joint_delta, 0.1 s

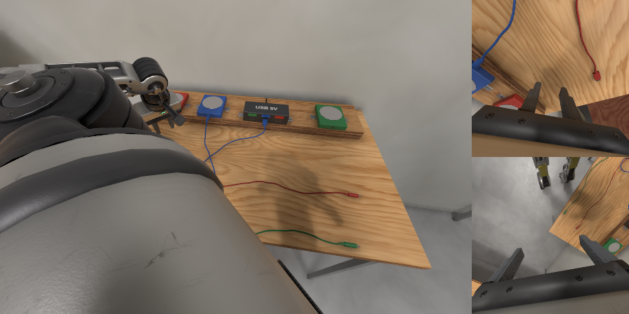R joints 151 29 -118 89 -39 99 -129, 379 -139 478, 0 0 -100, 0 100 0, 110. L joints 97 127 -114 125 -123 79 -86, 167 553 106, -1 32 -95, -100 0 1, 37. Torso joints 464. Base. Head 53 52. Camera 86 60 510, 37 49 -79, 80 -60 0

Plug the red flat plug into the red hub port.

L495552493516484511562500 B500500500
